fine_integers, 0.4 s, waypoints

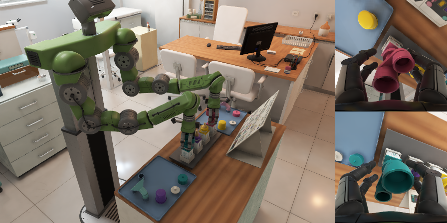R 506 64 131, 0 -1 -100, -16 99 -1, 65, tips 19 -41 146, 18 41 146, -18 40 146, -18 -41 146. L 556 331 132, -1 0 -100, 38 -93 0, 65, tips 18 41 146, 18 -40 147, -18 -40 147, -18 41 146. Base. Camera 828 -850 952, -36 76 -55, 90 43 -1
50617,6379,13143,2546,-31308,114,6539,1854,-4087,14616,1842,4052,14635,-1842,4048,14628,-1842,-4075,14633,55553,33112,13195,-30795,-6031,88,6544,1838,4098,14638,1842,-4046,14682,-1842,-4016,14656,-1842,4054,14635,0,0,0

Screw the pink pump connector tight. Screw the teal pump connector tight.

50585,6345,13410,16003,-27042,129,6604,1853,-4101,14617,1842,4100,14637,-1842,4012,14626,-1842,-4138,14631,55556,32951,13401,-25328,-18571,112,6553,1839,4134,14643,1842,-4079,14683,-1842,-4050,14659,-1842,3982,14646,2,1,0
